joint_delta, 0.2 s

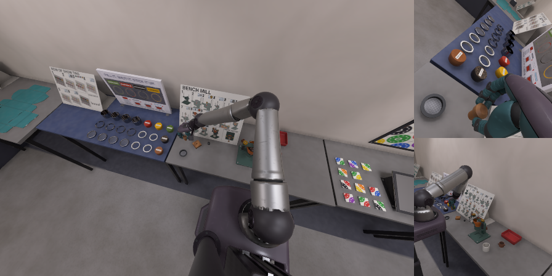R joints -12 73 42 83 -22 13 -48, 441 443 925, 2 2 -100, 0 100 2, 20, tips 15 30 124, 24 65 125, 6 64 125, -10 43 56, -22 42 51. Torso joints 845. Base. Camera 9 174 1716, 50 13 -85, 26 -97 0

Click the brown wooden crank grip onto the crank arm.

R590417529625503485495485t501514496i499494498m500494498r500500500l501499501 B500500500
